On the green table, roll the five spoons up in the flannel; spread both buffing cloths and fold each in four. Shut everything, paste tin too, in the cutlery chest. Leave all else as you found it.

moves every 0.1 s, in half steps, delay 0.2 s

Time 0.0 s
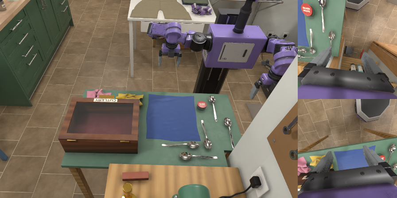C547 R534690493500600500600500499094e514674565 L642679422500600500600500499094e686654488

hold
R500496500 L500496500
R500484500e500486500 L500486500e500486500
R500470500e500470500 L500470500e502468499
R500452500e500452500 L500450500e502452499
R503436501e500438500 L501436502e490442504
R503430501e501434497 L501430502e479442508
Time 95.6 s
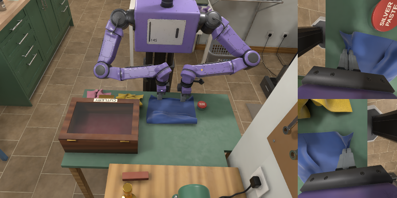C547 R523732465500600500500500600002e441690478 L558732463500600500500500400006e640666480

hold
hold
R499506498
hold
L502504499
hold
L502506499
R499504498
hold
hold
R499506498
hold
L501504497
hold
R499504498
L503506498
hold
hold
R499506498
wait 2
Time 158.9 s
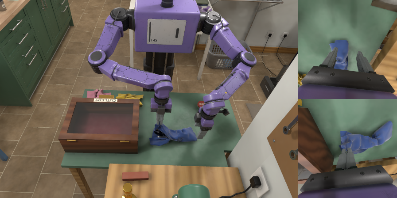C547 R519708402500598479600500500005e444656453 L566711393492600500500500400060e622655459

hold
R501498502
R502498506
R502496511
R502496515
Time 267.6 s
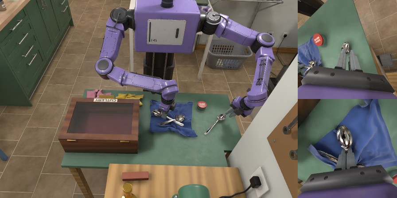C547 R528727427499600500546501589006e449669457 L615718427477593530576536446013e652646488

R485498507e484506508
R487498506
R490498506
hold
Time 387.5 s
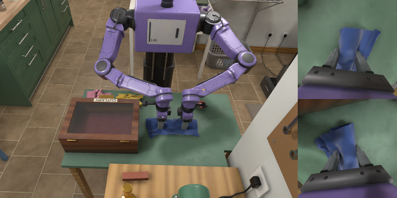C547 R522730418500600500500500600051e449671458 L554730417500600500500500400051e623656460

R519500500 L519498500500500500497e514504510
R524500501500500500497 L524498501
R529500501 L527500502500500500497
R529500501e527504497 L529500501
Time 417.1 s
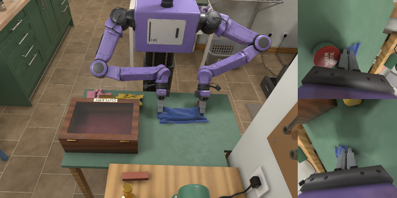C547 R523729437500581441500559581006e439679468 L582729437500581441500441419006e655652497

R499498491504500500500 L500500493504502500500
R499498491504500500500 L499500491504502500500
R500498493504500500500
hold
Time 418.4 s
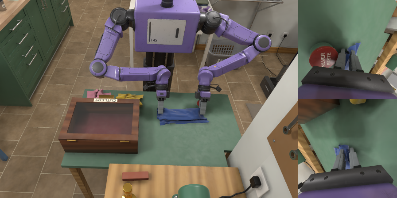C547 R523729435500583444500556583017e439678467 L582729436500583444499444417017e654652496

R500500500500500500510
hold
hold
hold
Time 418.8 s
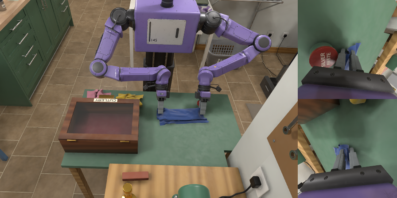C547 R523729435500583444500556583017e439678467 L582729436500583444499444417017e654652496

hold
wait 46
R488498500503500501500 L511498498503500501500
R478496500506500501500 L522496498506500501500
R468492499510500501500 L537492495510500501500
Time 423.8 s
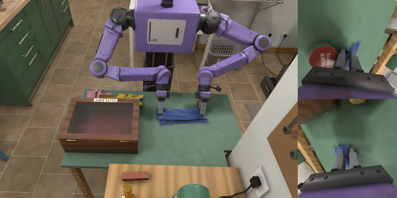C547 R523729435500583444500556583017e439678467 L582729436500583444500444417017e654652496

R465488496514500500505e465484505 L542486495514498500505
R470482498522500500500 L534480497523498499500
R483474499531500500505 L519472497531500500506
R493464500538500500500 L509462499538500500500
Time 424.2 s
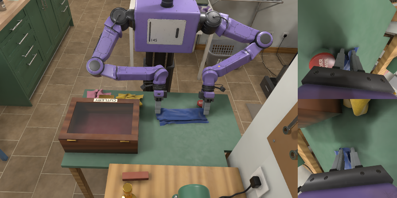C547 R518727435500587450500550587022e434676467 L588727435500587450500450413022e656648500

R498456501542500499509e503472479 L503456501542500499509
R501454502543500501500e508472476 L498454504545500500500
R507456503543500501517e515476476 L492456503544500498518
R520460502540500500500e530474469 L478462502540502500500e479502449
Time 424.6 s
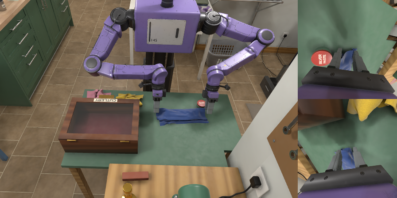C547 R517721435500595469500531595036e434671464 L590721435500595469500469405036e656645497

R538466500538500500517e546476464 L462466500538500500517e472508437
R555474501535500499500e559480462 L447474503535502499500
R565480501532500498511e568484466 L440480503532500498510
R565488501e568490473 L437488502523500499500
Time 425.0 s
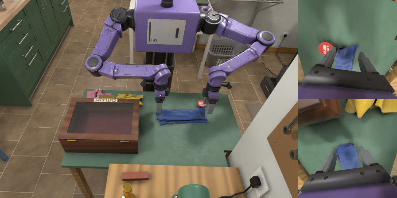C547 R521716435500600490500510600070e440668459 L585716435500600490500490400071e652645488

R563496502512500500508e564496481 L440496503513500501508
R558504501504500500500e556502488 L444506502
R552510503502500499504e550506492 L452510502500500500504
R543512501e540508496 L461512501500500500500
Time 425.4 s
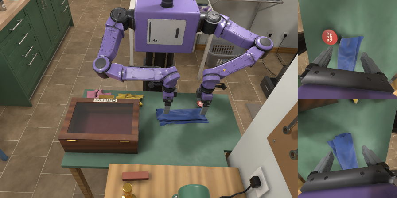C547 R531715436500600500500500600089e450666455 L575715435500600500500500400089e646646479

R533512500e531510500 L469512500
hold
R510504501
hold
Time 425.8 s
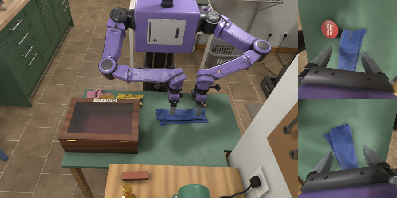C547 R537717436500600501500499600093e456668455 L570716435500600500500500400093e643648475

L498500501
R500500500
hold
hold
R499506498 L500504500
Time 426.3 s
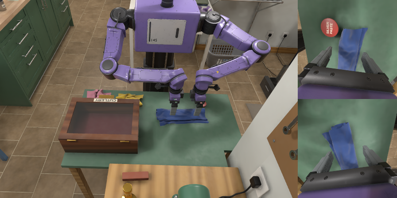C547 R538717436500600500500500600093e456668455 L570717436500600500500500400093e643648474

R498512497 L500512500
R498522494 L503522501
R497528492498500501500 L503528501
R496534490 L502534499
R497536492 L502536499
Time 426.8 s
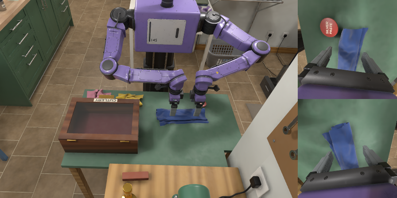C547 R538719435500600500500500600093e456669455 L570719436500600500500500400093e643649474

R497538492e503522512 L500540500
R498538494e504524514 L501540502
R500538496 L501538502
R501534497 L501534502
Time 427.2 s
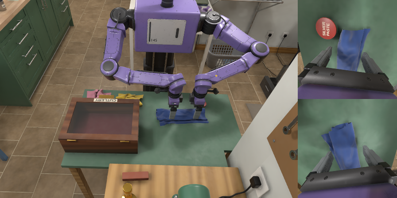C547 R537725434500600500500500600093e457672457 L570725436500600500500500400093e642651474

R499528498 L500528500
R500520500 L498520501e497514502
hold
hold
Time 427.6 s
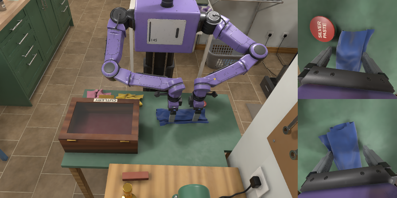C547 R537730433500600500500500600093e457674458 L570730436500600500500500400093e641653474

L500502500
hold
hold
hold
R499500498500500500497 L500500500500500500497
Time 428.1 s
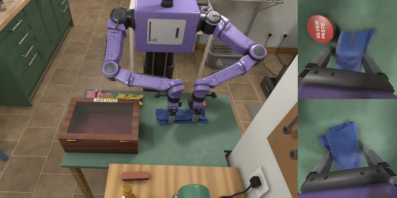C547 R537731433500600500500500600093e457674459 L570731436500600500500500400093e641654475

R499500498500500500496 L501500497500500500496
R500502496 L500500496
R500500496500500500497 L500500493500500500497
R500500493 L500500493
R500500493500500500497 L500500493500500500497
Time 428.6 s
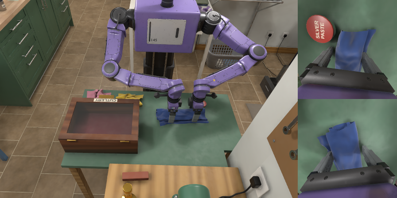C547 R537731433500600500500500600086e457674458 L570731435500600500500500400086e641654474

R500500493 L500498493
R500500493500500500497 L500498493500500500497
R500500493 L499500491
R499500491500500500497 L499500491500500500497
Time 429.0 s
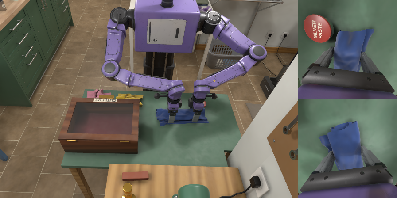C547 R537731432500600500500500600080e458674458 L570731434500600500500500400080e641654474

R499500491 L499500491
R499500491500500500497 L500500493500500500497
R500500493 L500500493
R500500493499500498497 L500500493500500500497
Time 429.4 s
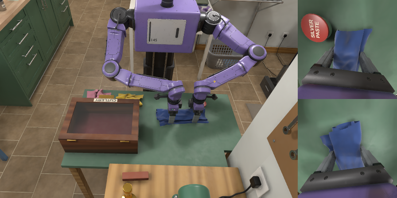C547 R537731430500600500500500600074e458673458 L570731433500600500500500400074e640654473

R500500493e502508503 L499500491
R499500491500500500497 L499500491499500498497
R500500493 L499500491
R500500493500500500497 L500500493500500500497
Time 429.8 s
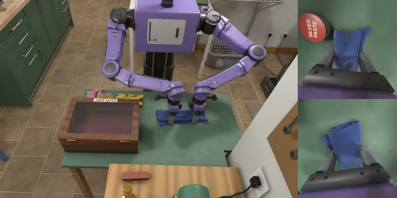C547 R537731429500600500500500600068e458674458 L570731432500600501500501400068e640654473

R501500494 L501500494
R500500496500500500497 L500500496498500501497
hold
R499500498500500500497 L499500498500500500497
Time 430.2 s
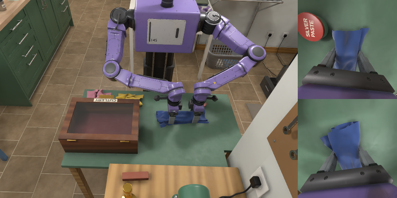C547 R537731428500600500500500600062e459674458 L570731430500600500500500400062e639654472

L500500500500500500500
R500500500500500500497 L500500500500500500497
hold
R500500500500500500497 L500500500500500500497
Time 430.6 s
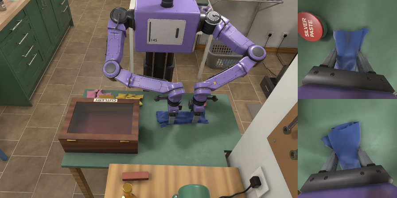C547 R537731428500600500500500600057e459674458 L570731430500600500500500400056e639654472

hold
R500500500500500500497 L500500500500500500497
hold
R500500500500500500497 L500500500500500500497
